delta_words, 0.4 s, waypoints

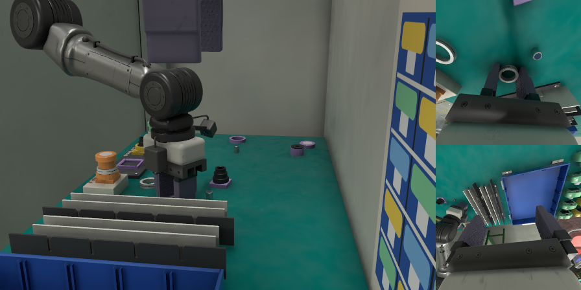R -24 22 375, 0 100 0, -16 0 -99, 94. L -72 288 667, 0 100 0, 73 0 -68, 34. Base. Camera 302, 0 29 96, 100 1 0

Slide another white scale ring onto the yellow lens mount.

R right 0 L left 52 up 39 away 145 close 9 B500500500
